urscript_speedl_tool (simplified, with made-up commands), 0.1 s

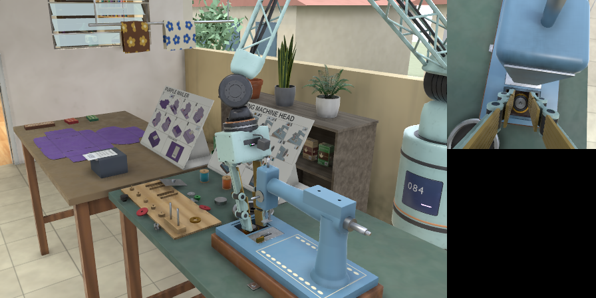R 76 527 974, 13 97 -19, -82 0 -57, 33. Base. Camera 610, 0 32 95, 100 1 0

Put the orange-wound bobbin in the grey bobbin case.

speedl(in_tool([0.000, 0.000, 0.000, 0.00, 0.00, 0.00]), a=5)
rq_move(199)
set_base([0.000, 0.000, 0.00])
